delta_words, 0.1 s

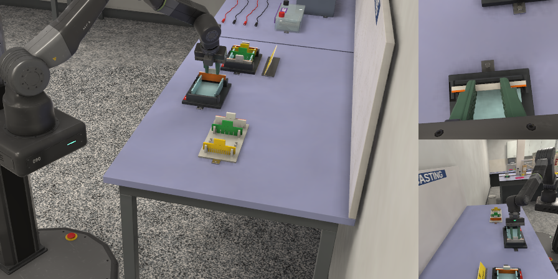R 45 874 1947, 11 89 45, 97 0 -23, 31. Base. Camera 945, 2 52 85, 100 -4 0

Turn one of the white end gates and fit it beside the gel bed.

R down 7 close 30 B500500500
